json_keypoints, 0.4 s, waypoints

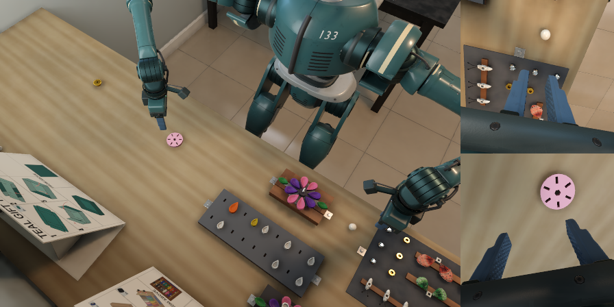R 417 -291 87, 1 -1 -100, 76 65 0, 71. L 358 411 155, 0 0 -100, -100 -1 0, 23. Base. Camera 806 255 962, -40 -29 -87, -59 81 1
{"right": {"points": [416.6, -290.1, 206.9, 382.8, -320.5, 86.9, 452.1, -261.6, 86.9]}, "left": {"points": [357.3, 411.5, 275.3, 336.6, 410.9, 155.2, 379.1, 411.3, 155.4]}, "base": [0.0, 0.0, 0.000]}

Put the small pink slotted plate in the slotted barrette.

{"right": {"points": [430.5, -246.5, 164.0, 397.3, -276.4, 43.7, 466.6, -217.5, 44.4]}, "left": {"points": [357.8, 479.7, 275.8, 337.0, 479.5, 155.8, 379.5, 480.0, 155.9]}, "base": [0.0, -0.1, 0.000]}
